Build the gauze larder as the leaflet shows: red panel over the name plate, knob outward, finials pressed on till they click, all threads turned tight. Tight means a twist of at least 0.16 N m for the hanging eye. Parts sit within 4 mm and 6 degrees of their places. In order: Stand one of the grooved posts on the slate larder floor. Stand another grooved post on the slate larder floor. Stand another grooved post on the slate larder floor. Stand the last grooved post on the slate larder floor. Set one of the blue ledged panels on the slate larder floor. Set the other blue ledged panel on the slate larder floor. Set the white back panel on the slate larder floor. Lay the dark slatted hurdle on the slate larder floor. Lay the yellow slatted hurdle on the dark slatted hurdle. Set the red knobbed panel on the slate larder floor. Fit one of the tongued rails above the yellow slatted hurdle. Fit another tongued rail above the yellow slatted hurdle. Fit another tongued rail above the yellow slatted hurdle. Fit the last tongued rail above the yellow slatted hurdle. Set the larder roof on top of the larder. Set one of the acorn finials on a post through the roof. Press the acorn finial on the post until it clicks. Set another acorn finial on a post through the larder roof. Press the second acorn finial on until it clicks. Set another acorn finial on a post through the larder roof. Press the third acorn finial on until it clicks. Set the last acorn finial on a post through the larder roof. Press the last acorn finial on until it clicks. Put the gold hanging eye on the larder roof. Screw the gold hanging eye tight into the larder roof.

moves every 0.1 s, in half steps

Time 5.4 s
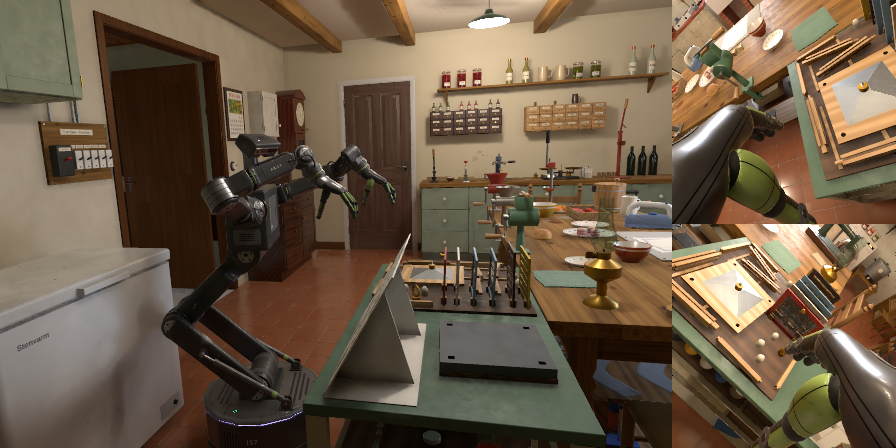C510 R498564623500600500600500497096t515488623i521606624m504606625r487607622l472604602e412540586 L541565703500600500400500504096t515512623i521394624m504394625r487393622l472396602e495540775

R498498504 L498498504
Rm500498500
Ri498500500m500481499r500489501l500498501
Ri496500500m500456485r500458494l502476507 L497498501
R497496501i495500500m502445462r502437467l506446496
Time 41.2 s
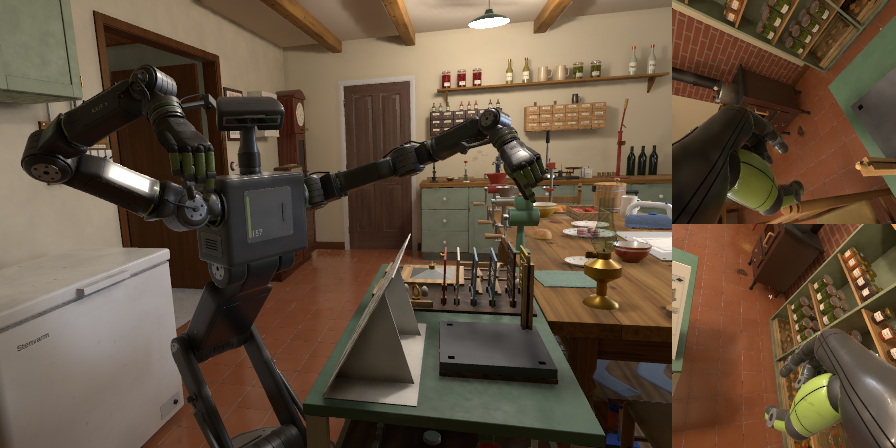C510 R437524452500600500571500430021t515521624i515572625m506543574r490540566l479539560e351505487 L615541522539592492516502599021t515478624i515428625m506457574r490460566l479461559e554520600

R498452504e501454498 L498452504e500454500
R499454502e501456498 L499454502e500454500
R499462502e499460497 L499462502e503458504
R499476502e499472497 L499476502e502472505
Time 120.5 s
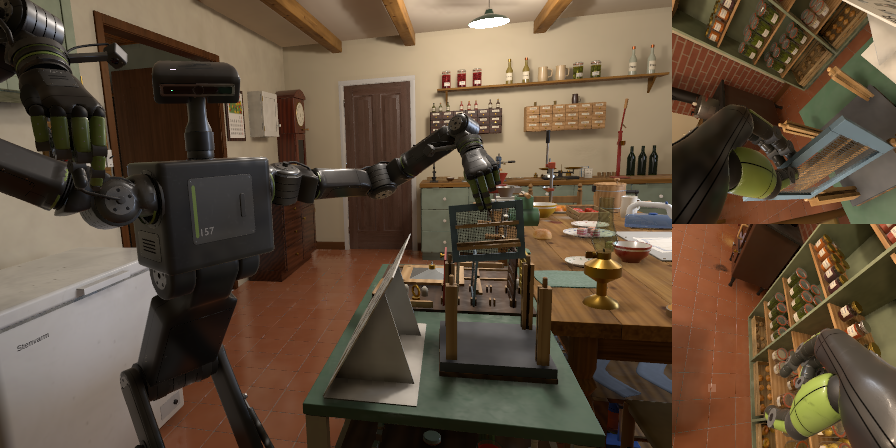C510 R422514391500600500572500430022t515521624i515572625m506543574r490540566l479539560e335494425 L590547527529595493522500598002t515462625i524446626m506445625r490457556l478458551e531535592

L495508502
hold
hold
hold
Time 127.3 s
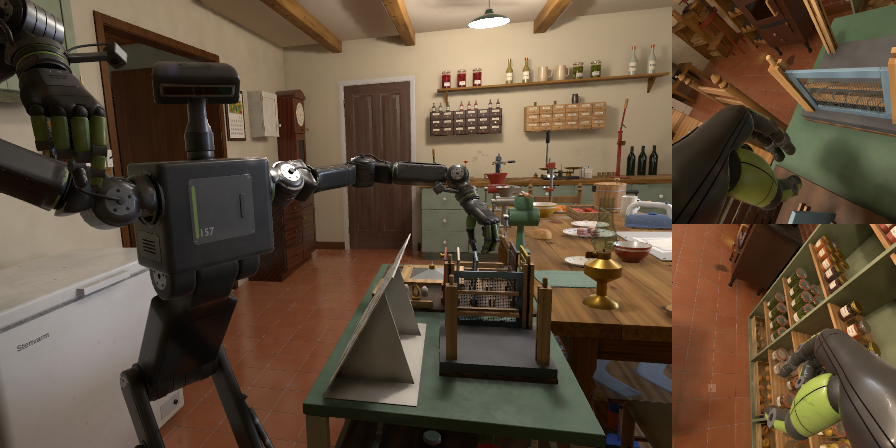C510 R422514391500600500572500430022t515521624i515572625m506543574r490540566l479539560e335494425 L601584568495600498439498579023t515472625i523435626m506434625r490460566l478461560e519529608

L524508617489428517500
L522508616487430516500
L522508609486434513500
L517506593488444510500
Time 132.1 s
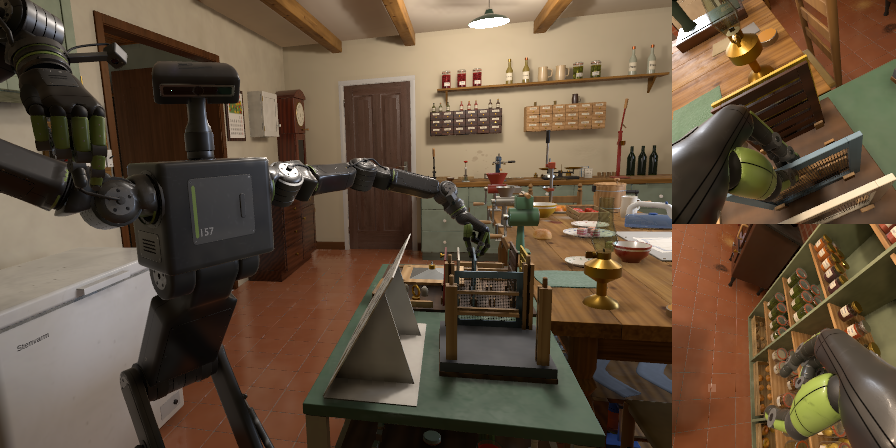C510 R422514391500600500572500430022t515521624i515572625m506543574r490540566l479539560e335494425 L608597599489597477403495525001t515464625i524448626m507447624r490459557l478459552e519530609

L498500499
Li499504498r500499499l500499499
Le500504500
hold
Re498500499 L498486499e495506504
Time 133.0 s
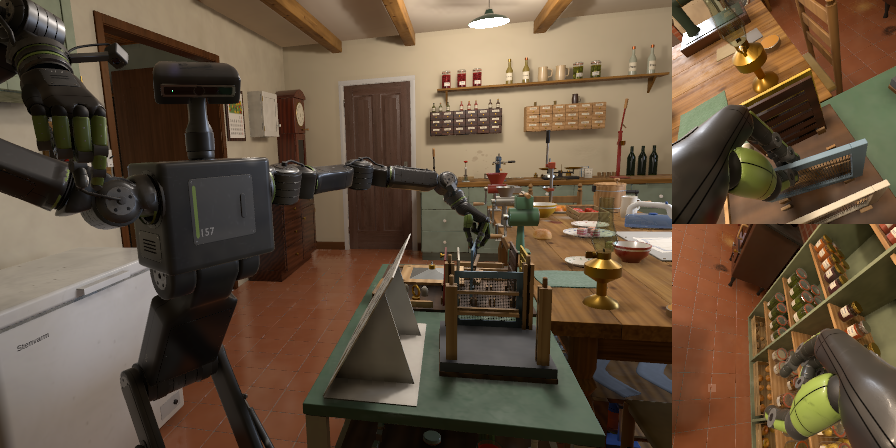C510 R422514392500600500572500430022t515521624i515572625m506543574r490540566l479539560e335494425 L608587599489597477403495525001t514464625i524449626m507446625r490458556l478458551e516530611

L499390497e498494504
L500380496e506496494
L498376490500498500500
L493380471500490500500
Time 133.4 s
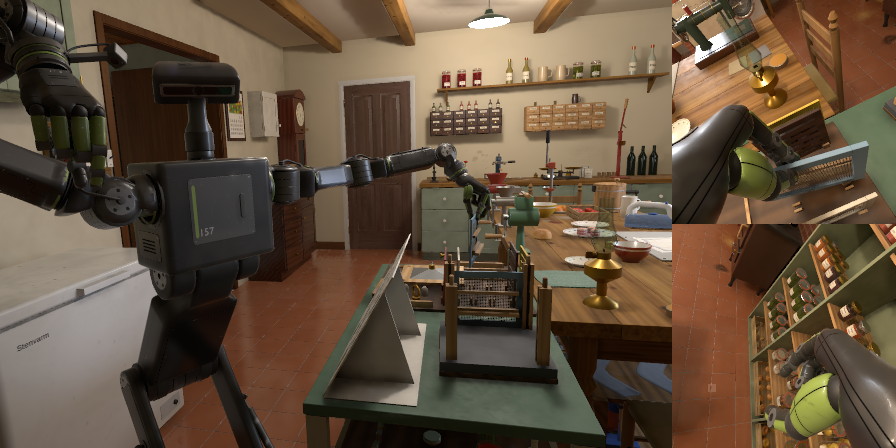C510 R422514392500600500572500430022t515521624i515572625m506543574r490540566l479539560e335494425 L608566599489597477403495525001t514464625i524449626m507446625r490458556l478458551e516529610

L486390445500480500500
L481414417500470500500
L477442395503460499500
L474468382503454499500t504485495i499503498m499506497r500499500
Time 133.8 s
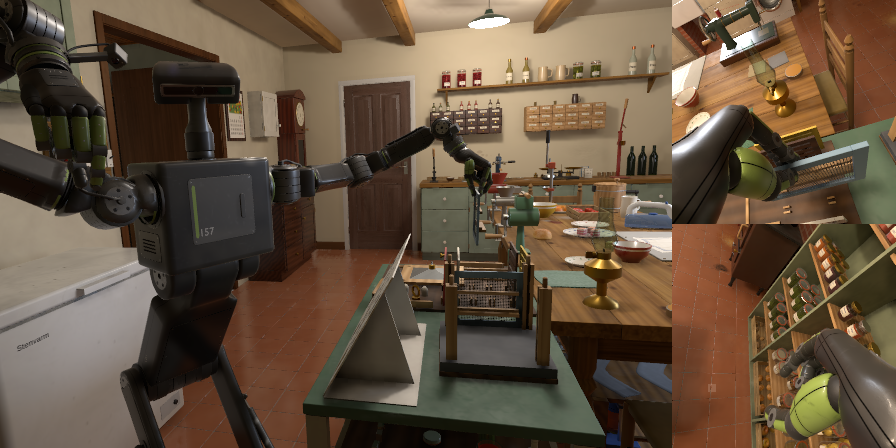C510 R422514392500600500572500430022t515521624i515572625m506543574r490540566l479539560e335494425 L604545583495597477400496503001t514464625i524449626m507446625r490458556l478458551e515528612

L473484375501452498500
L474492371501452498500
L472494370500452500500
L473494372500452500500
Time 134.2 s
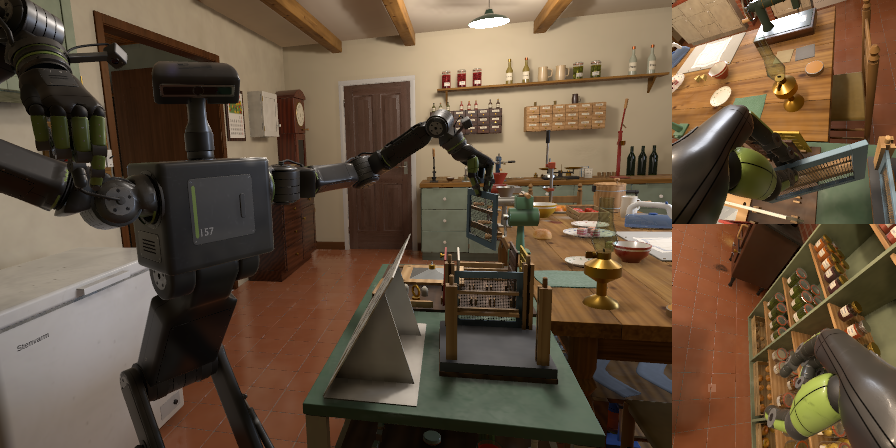C510 R422514392500600500572500430022t515521624i515572625m506543574r490540566l479539560e335494425 L599542556505597478405497468001t514464625i524449626m506446625r490457556l478458551e522529605

Re500500500 L473494372502450501500e568498407
L474492373503450499500
L473490375503452499500
L474496387502458501500e544462387
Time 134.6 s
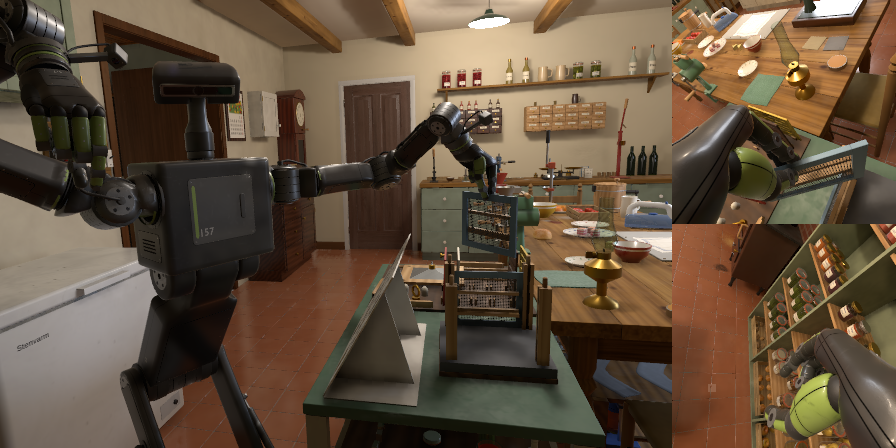C510 R422514391500600500572500430022t515521624i515572625m506543574r490540566l479539560e335494425 L594541530513598482423498436001t514464625i524449626m506446625r490457556l478458551e536528583

L478496409501466503500e523434415
L482492427502470501500e509424428
L482494427502470501500e504430420
L479494407502462501500e496428392
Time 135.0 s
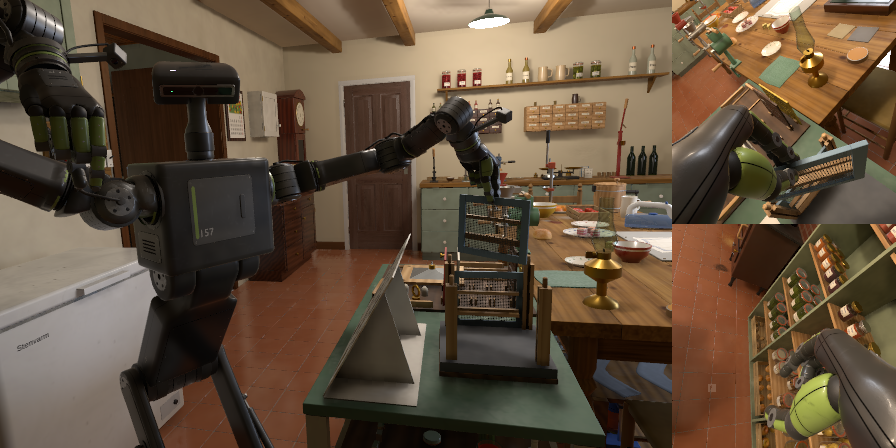C510 R422514391500600500572500430022t515521624i515572625m506543574r490540566l479539560e335494425 L590541511516598487440499420001t514464625i524449626m506446625r490457556l478458551e539514565

L476494388502456501500e486426357
L476492383502456501500e471438342
L478492396502460501500e459460347
L481492420500468500500e458482374
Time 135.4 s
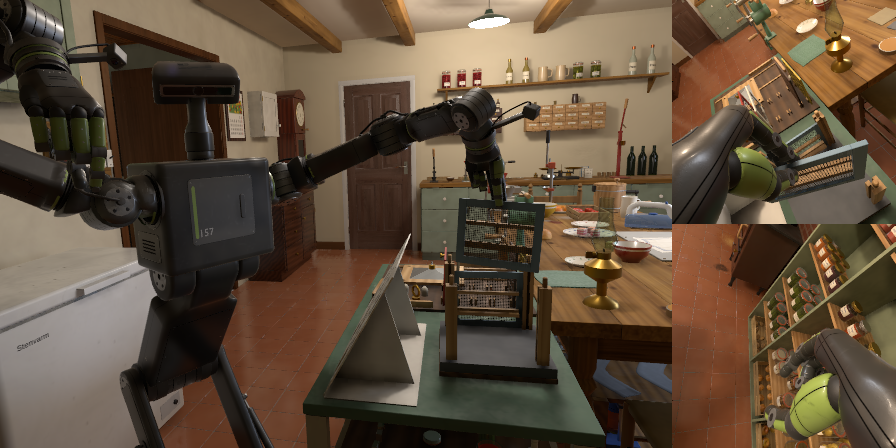C510 R422514391500600500572500430022t515521624i515572625m506543574r490540566l479539560e335494425 L586540488517598494469500405001t514464625i524449626m506446625r490457556l478458551e533501533

L486492450501480498500e466496410
L492496480500490500500e481500451
hold
L502500505498500499500
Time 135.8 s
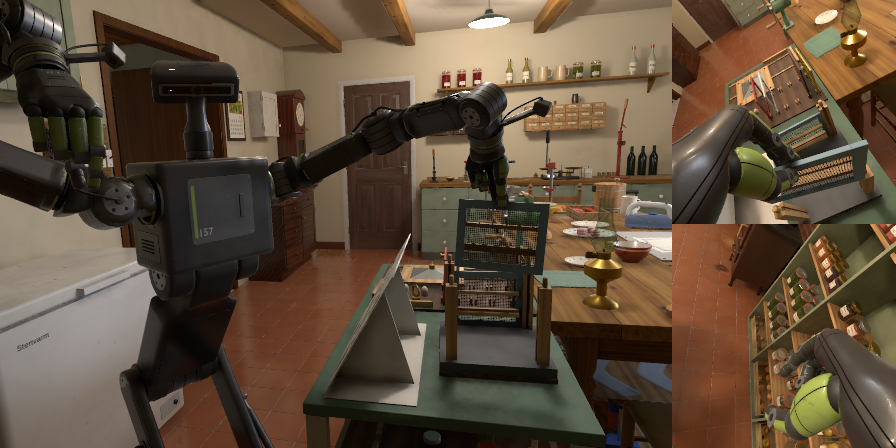C510 R421514391500600500572500430022t515521624i515572625m506543574r490540566l479539560e335494425 L584539480518598497478501402001t514464625i524449626m506446625r490457556l478458551e529500521

Lt505485495i499502498
hold
hold
hold
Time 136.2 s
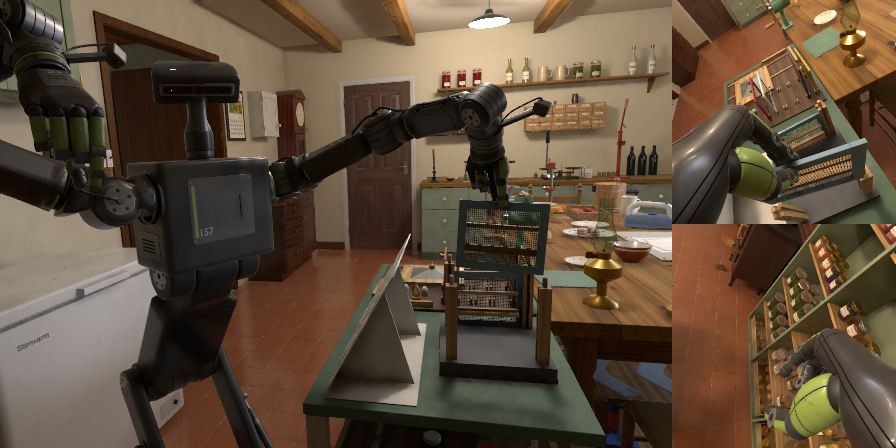C510 R422514391500600500572500430022t515521624i515572625m506543574r490540566l479539560e335494425 L584540481519598496478500402001t514464625i523449626m506446625r490457556l478458551e529500522

L499498506
hold
L499498506
hold
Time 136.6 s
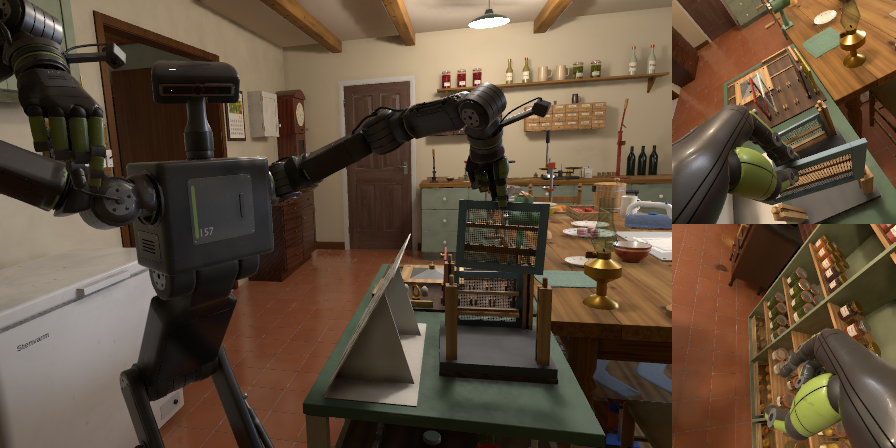C510 R422514391500600500572500430022t515521624i515572625m506543574r490540566l479539560e335494425 L584540481519598496478500402001t515464625i523449626m506446625r490457556l478458551e529500522

hold
L500500504500494500500
L500500504500488500500e489502478
L500502504500486500500
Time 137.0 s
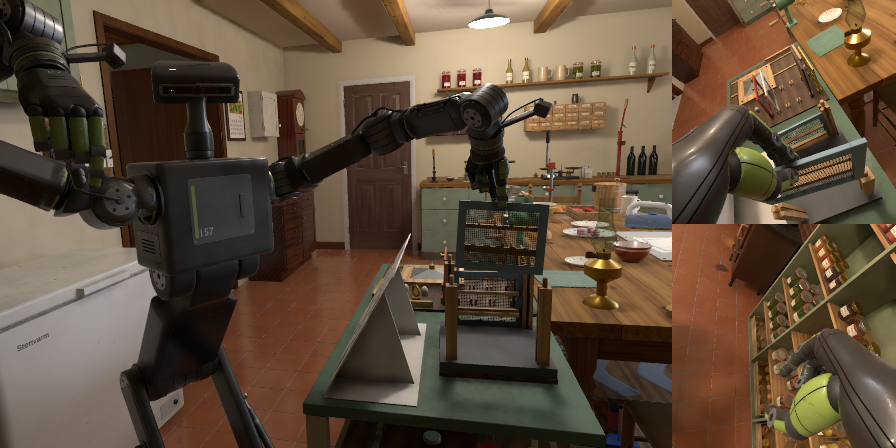C510 R422514391500600500572500430022t515521624i515572625m506543574r490540566l479539560e335494425 L584540481518598497482500402001t515464625i523449626m506446625r490457556l478458551e528500521

L500498504500486500500e486500475
hold
hold
hold
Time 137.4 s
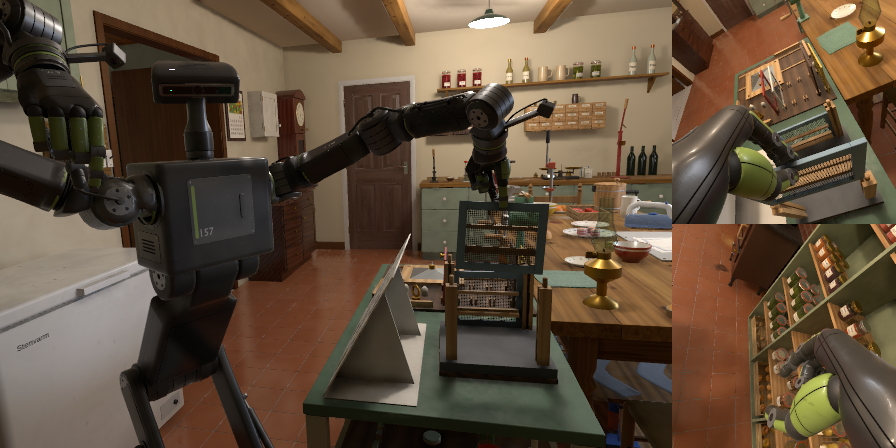C510 R422514391500600500572500430022t515521624i515572625m506543574r490540566l479539560e335494425 L584540481519598498488500401001t515464625i523449626m506446625r490457556l478458551e527500518

hold
hold
hold
L498510504500498500500
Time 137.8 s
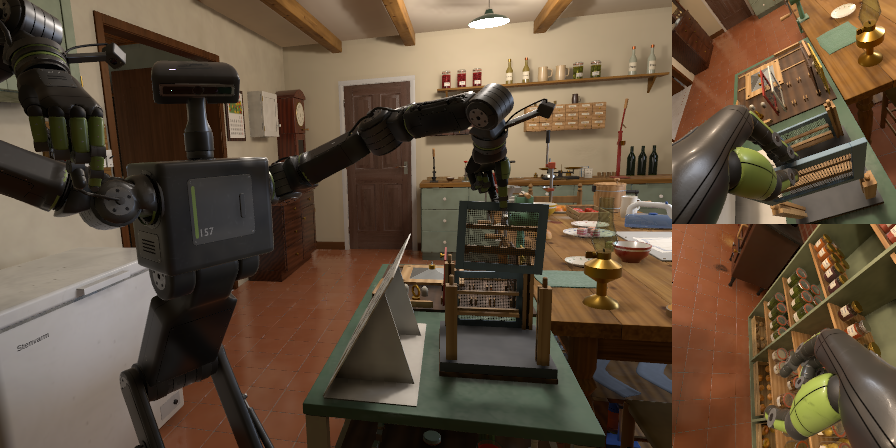C510 R422514391500600500572500430022t515521624i515572625m506543574r490540566l479539560e335494425 L584540481519598498488500401001t515464625i523449626m506446625r490457556l478458551e527500518

L498522504
L498526504
L498520504
L498510504
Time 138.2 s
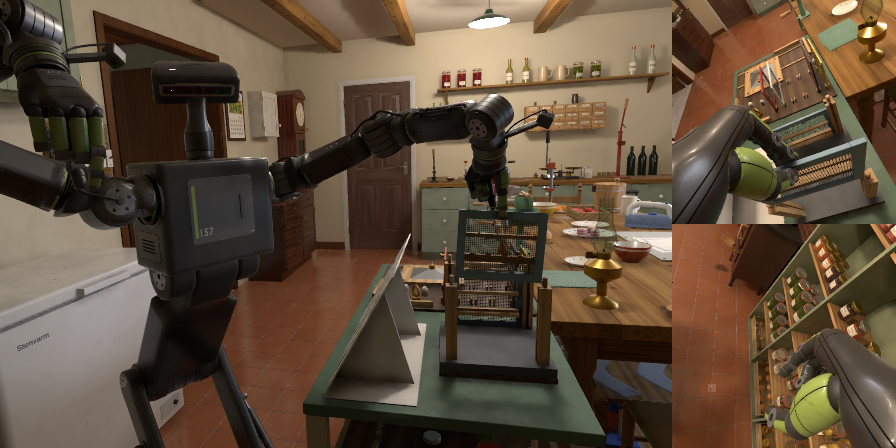C510 R422514391500600500572500430022t515521624i515572625m506543574r490540566l479539560e335494425 L584545481519598499489501401001t515464625i523448626m506446625r490457556l478458551e528502519

hold
Lm499507496
hold
hold
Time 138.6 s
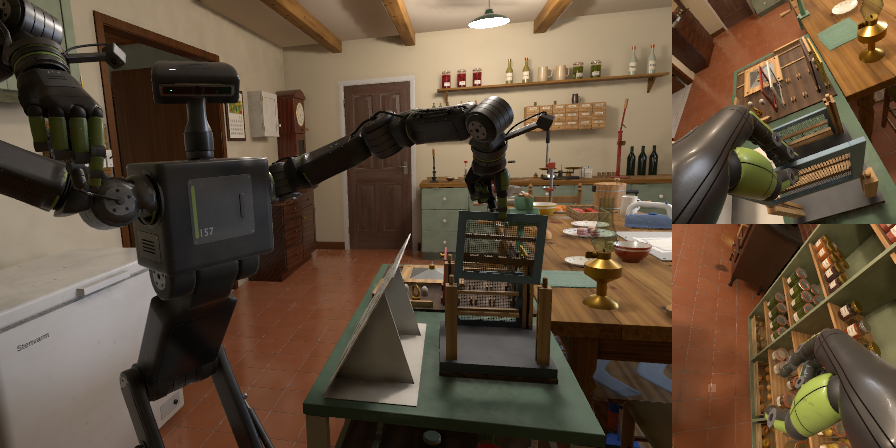C510 R422514391500600500572500430022t515521624i515572625m506543574r490540566l479539560e335494425 L584546481519598498489500401001t515464625i523448626m506446624r490457556l478458551e528502519

L500504504
L500508504500502500500
L501510503
L504508502
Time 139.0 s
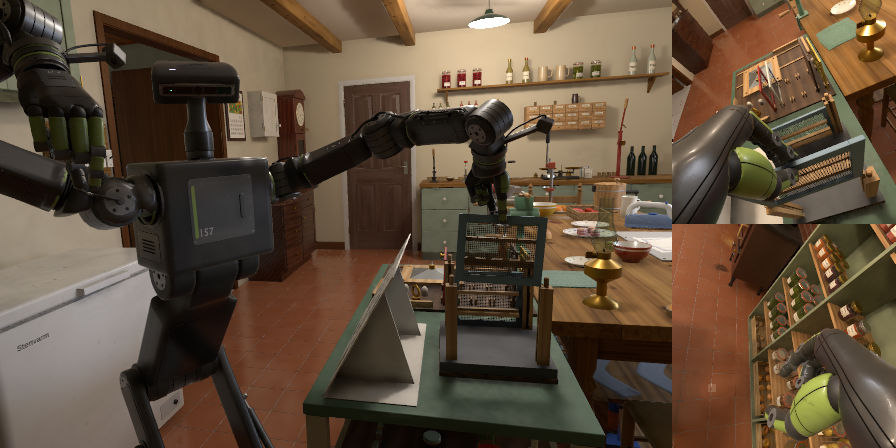C510 R422514391500600500572500430022t515521624i515572625m506543574r490540566l479539560e335494425 L584547481519598498488501401001t515464625i523448626m506446624r490457556l478458551e528503519

L503506504
L501502503
hold
hold
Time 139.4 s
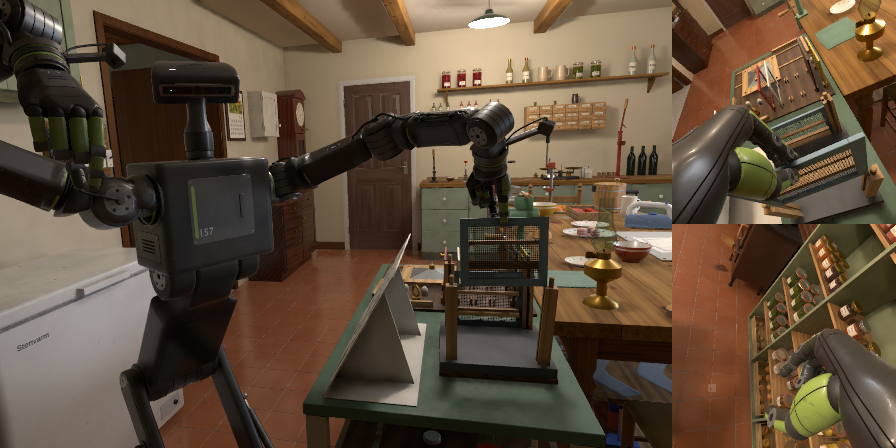C510 R422514391500600500572500430022t515521624i515572625m506543574r490540566l479539560e335494425 L584548481519598498488501401001t515464625i523448626m506446624r490457556l478458551e529503519

L498494504
L497488505
L495484504
L495484504500498500500
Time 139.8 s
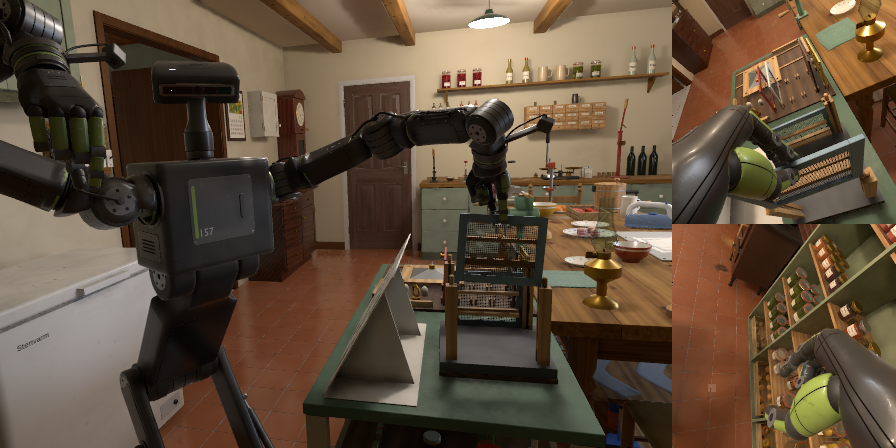C510 R422514391500600500572500430022t515521624i515572625m506543574r490540566l479539560e335494425 L584547481519598498488501401001t515464625i524448626m506447624r490457556l478458551e528502519

Lt503485495m500505497
hold
hold
hold
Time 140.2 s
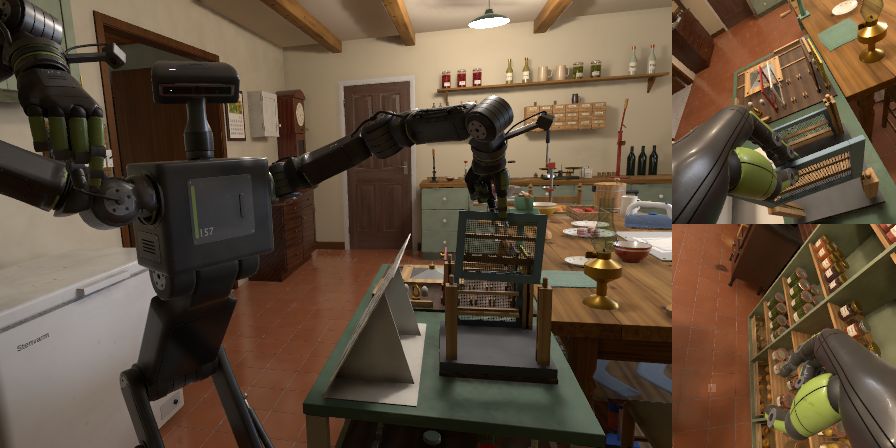C510 R422514391500600500572500430022t515521624i515572625m506543574r490540566l479539560e335494425 L584545481519598499489501401001t515464625i524448626m506446624r490457556l478458551e528502519

hold
hold
hold
L501498503498502499500
L502498501498506499500
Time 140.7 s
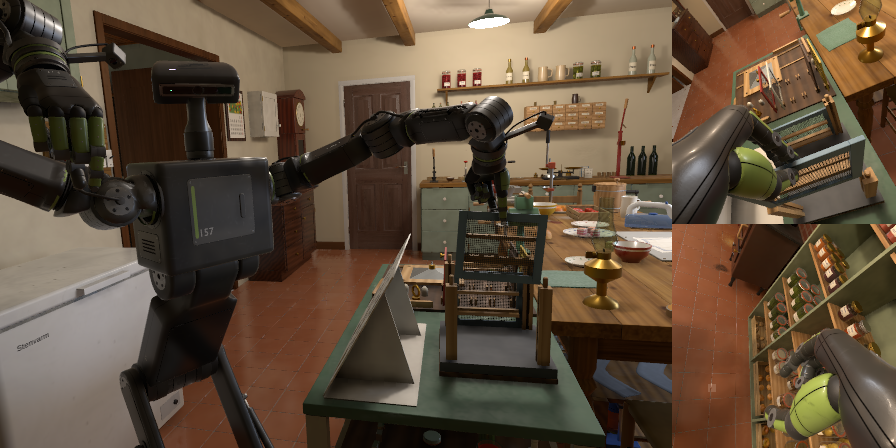C510 R422514391500600500572500430022t515521624i515572625m506543574r490540566l479539560e335494425 L584546481519598498489500401001t515464625i524448626m506446624r490457556l478458551e528502519

L503498504500508500500
L503500504500506500500
hold
L499498502
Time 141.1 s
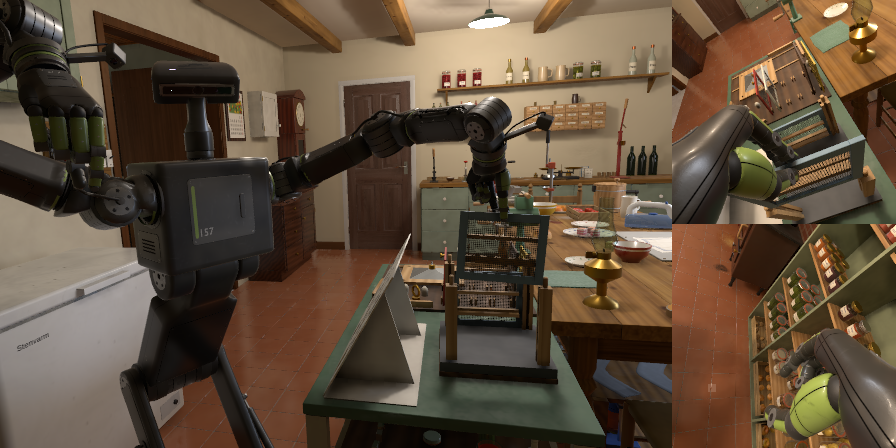C510 R422514391500600500572500430022t515521624i515572625m506543574r490540566l479539560e335494425 L585546481519598497485500401001t515464625i524448626m506446624r490457556l478458551e529502520

hold
hold
L496502503
L495508504
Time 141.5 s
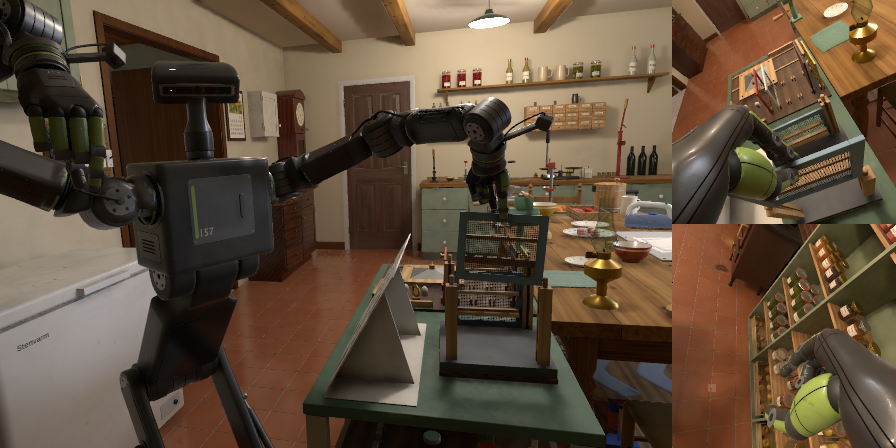C510 R422514391500600500572500430022t515521624i515572625m506543574r490540566l479539560e335494425 L584546481519598498485500401001t515464625i524448626m506446624r490457556l478458551e529502520

L498510504
L503508504
L501504503
hold
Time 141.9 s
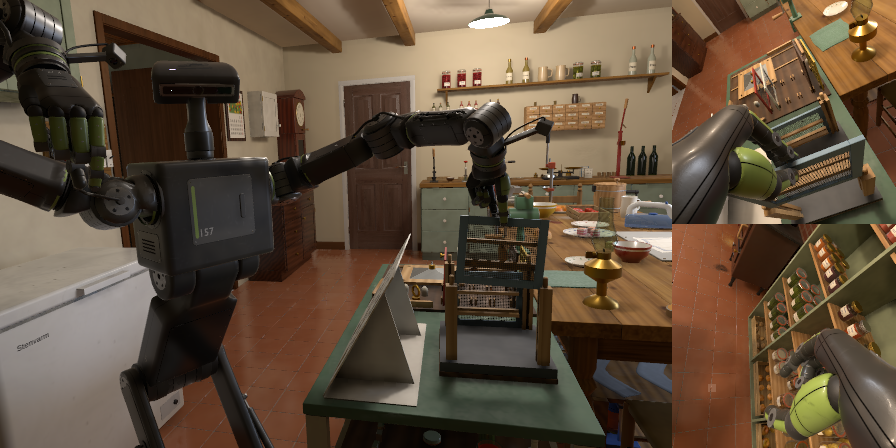C510 R422514391500600500572500430022t515521624i515572625m506543574r490540566l479539560e335494425 L584548481519598498485500401001t515464625i524448626m506446624r490457556l478458551e529503521

hold
L500498504
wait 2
Lt502485495m500505498
hold
L500498504
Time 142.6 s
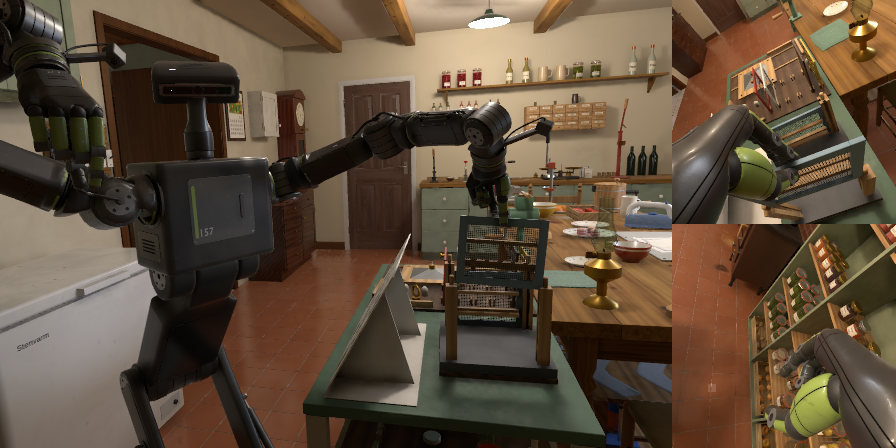C510 R422514391500600500572500430022t515521624i515572625m506543574r490540566l479539560e335494425 L584548481519598497485500401001t514463625i524448626m506446624r490457556l478458551e529503521

hold
hold
hold
L499502502
L499504502500498500500
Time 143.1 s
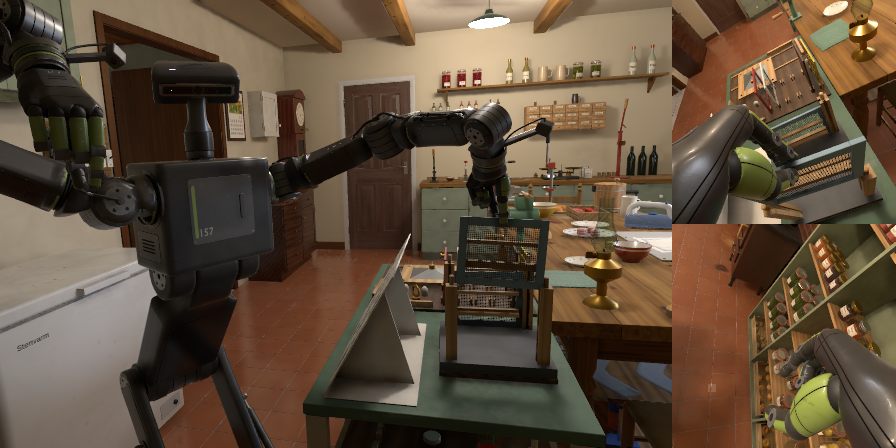C510 R422514391500600500572500430022t515521624i515572625m506543574r490540566l479539560e335494425 L584549481519598498485500401001t514463625i524448626m506446624r490457556l478458551e529503521

L499504502
L499500502
hold
hold
L498494504
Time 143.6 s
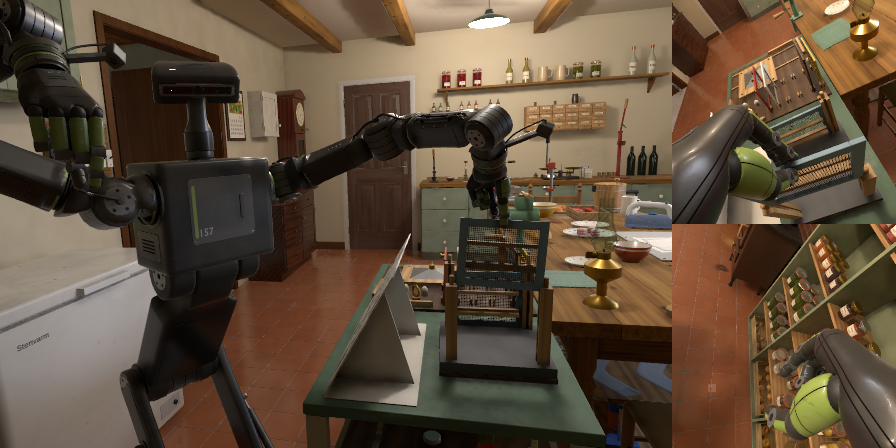C510 R422514391500600500572500430022t515521624i515572625m506543574r490540566l479539560e335494425 L584549481519598498486501401001t514463625i524448626m506446624r490457556l478458551e529503520

L498490504
hold
hold
hold
L496496503
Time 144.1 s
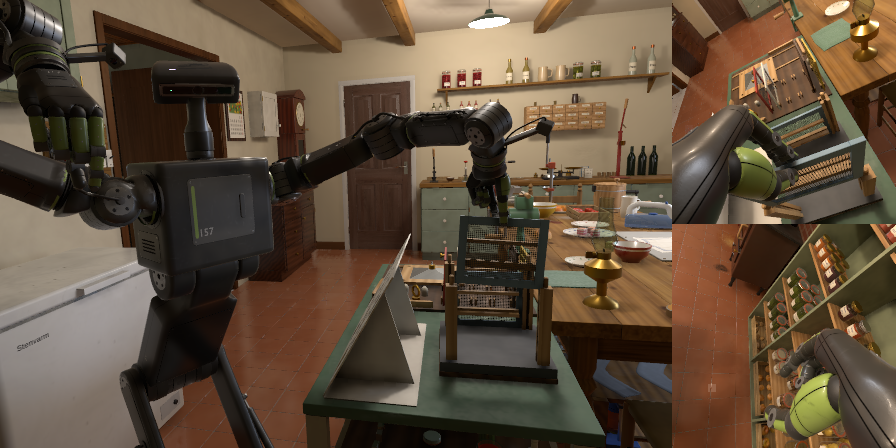C510 R422514391500600500572500430022t515521624i515572625m506543574r490540566l479539560e335494425 L584548481519598498486501401001t514463625i524448626m506446624r490457556l478458551e529503520

L494496503499500497500
hold
hold
L500498504
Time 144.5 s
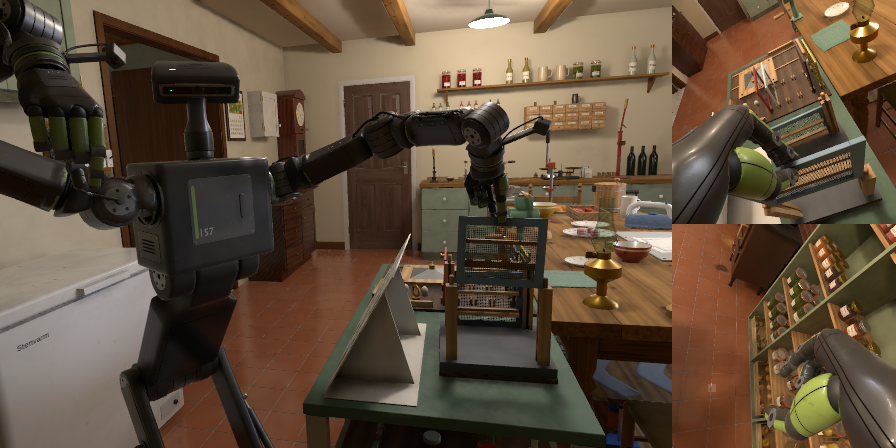C510 R422514391500600500572500430022t515521624i515572625m506543574r490540566l479539560e335494425 L584548481520598498486501401001t514463625i524448626m506446624r490457556l478458551e529502521

hold
hold
L500502504e497498496
L500508504e497500496
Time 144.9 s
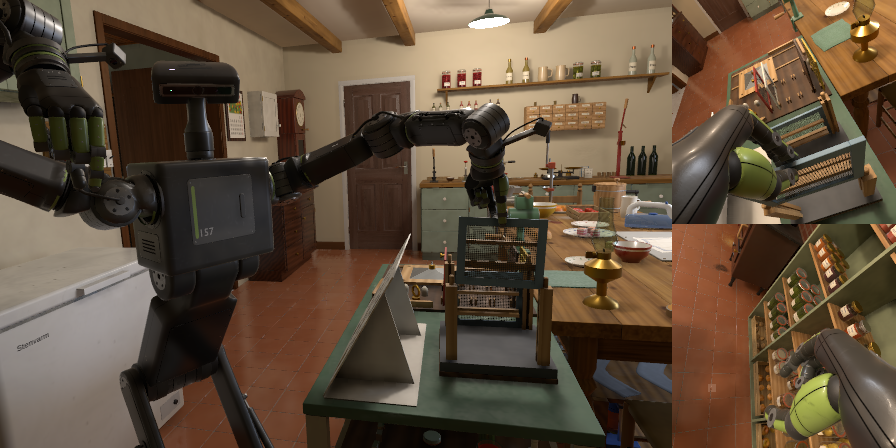C510 R422514391500600500572500430022t515521624i515572625m506543574r490540566l479539560e335494425 L584549481520598498486501401001t514463625i524448626m506446624r490457556l478458551e529502521

L499508502
L499508502
hold
hold
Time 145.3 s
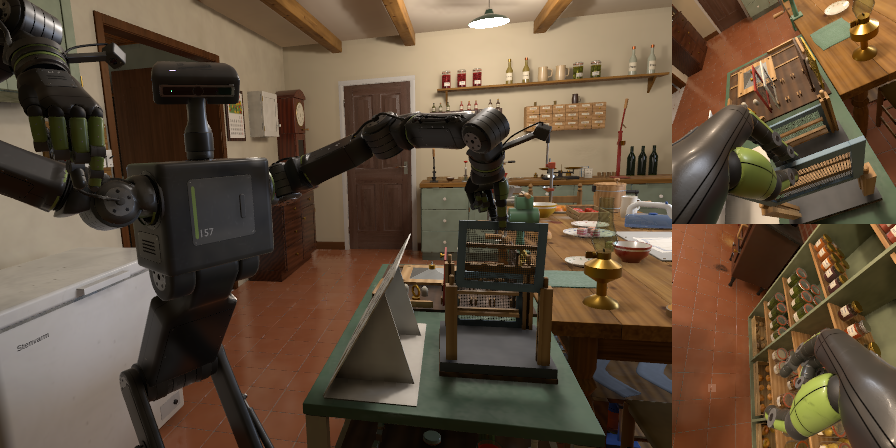C510 R422514391500600500572500430022t515521624i515572625m506543574r490540566l479539560e335494425 L584550481520598498486501401001t514463625i524448626m506446624r490457556l478458551e529503521

L498498504
hold
L498500504t504485495
L497512505498498499500
L494526506497498496500
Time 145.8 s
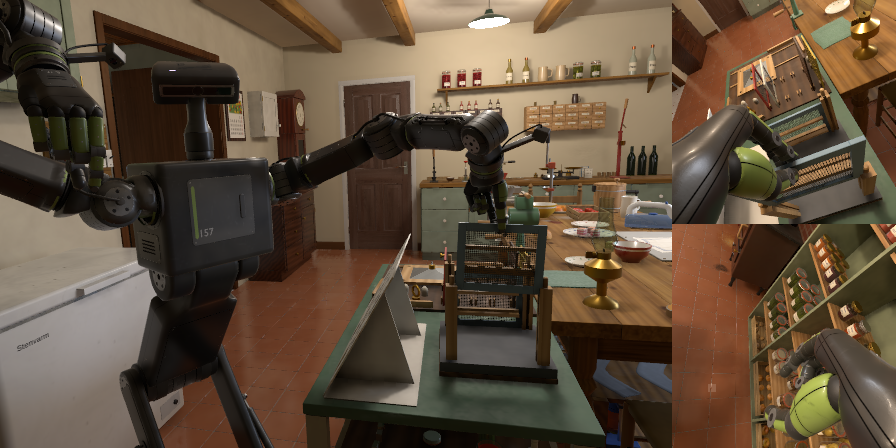C510 R422514391500600500572500430022t515521624i515572625m506543574r490540566l479539560e335494425 L583551481520598497486500401001t515463625i524448626m506446624r490457556l478458551e529503521

L492534507498500495500
L493536505498500495500
L494540506
L495544504498500499500
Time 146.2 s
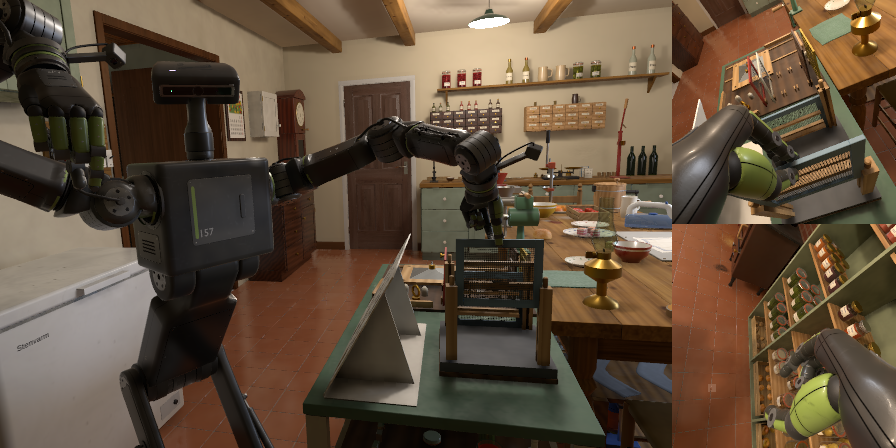C510 R422514391500600500572500430022t515521624i515572625m506543574r490540566l479539560e335494425 L582561482524597496486500401002t515463625i524448626m506446624r490457556l478458551e532505525

L498552504
L498560504e507524495
L498558504e504520493
L499544502e504520493
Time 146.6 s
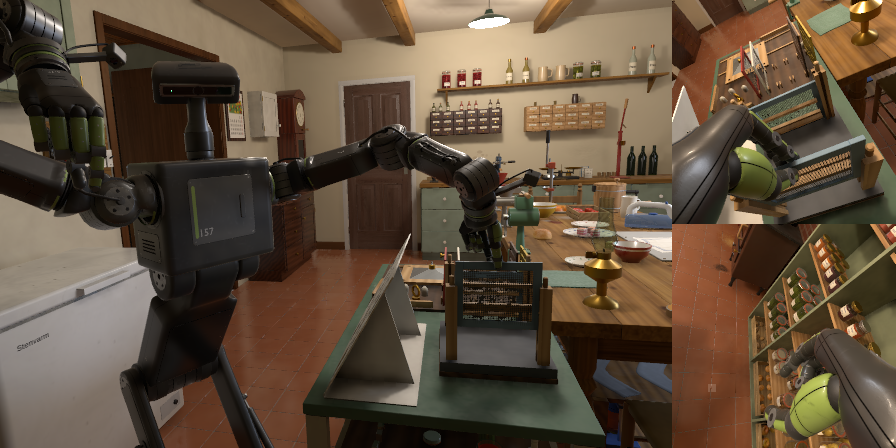C510 R422514391500600500572500430022t515521624i515572625m506543574r490540566l479539560e335494425 L582572482524597496486499401002t515463625i524448626m506446624r490457556l478458551e533510524

L499522502
hold
L498498504
hold
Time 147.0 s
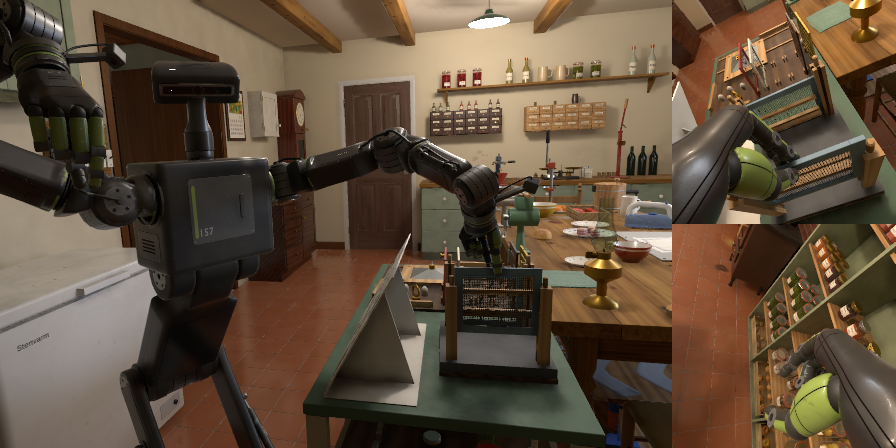C510 R422514391500600500572500430022t515521624i515572625m506543574r490540566l479539560e335494425 L582575482524597496486499401002t515463625i524448626m506446624r490457556l478458551e534511524

L501502503
L501526503
L501552503
L501558503501500498500
